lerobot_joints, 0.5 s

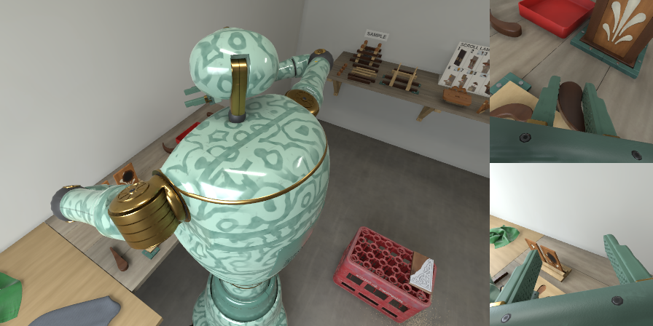R joints 113 74 -121 129 11 0 -106, 470 -164 1148, 57 79 -24, 81 -59 0, 74. L joints 70 20 -119 106 -11 -49 -69, 407 -75 873, 53 -72 -46, -81 -59 -1, 28. Torso joints 370. Base. Camera -262 324 1667, 47 -53 -71, -73 -69 3
{"right_j1.pos": 113.0, "right_j2.pos": 74.3, "right_j3.pos": -120.8, "right_j4.pos": 128.7, "right_j5.pos": 10.9, "right_j6.pos": 0.4, "right_j7.pos": -106.1, "right_grip.pos": 67, "left_j1.pos": 70.1, "left_j2.pos": 20.4, "left_j3.pos": -118.6, "left_j4.pos": 106.1, "left_j5.pos": -11.0, "left_j6.pos": -48.7, "left_j7.pos": -69.2, "left_grip.pos": 25, "t1.pos": 369.9, "forward.pos": 0.0, "left.pos": 0.0, "turn_left.pos": 0.0}

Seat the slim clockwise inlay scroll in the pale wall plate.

{"right_j1.pos": 81.6, "right_j2.pos": 86.9, "right_j3.pos": -95.3, "right_j4.pos": 121.3, "right_j5.pos": 17.5, "right_j6.pos": 5.2, "right_j7.pos": -121.8, "right_grip.pos": 67, "left_j1.pos": 75.3, "left_j2.pos": 29.0, "left_j3.pos": -119.8, "left_j4.pos": 103.1, "left_j5.pos": -35.9, "left_j6.pos": -13.1, "left_j7.pos": -71.4, "left_grip.pos": 16, "t1.pos": 369.8, "forward.pos": -0.1, "left.pos": 0.1, "turn_left.pos": 0.0}
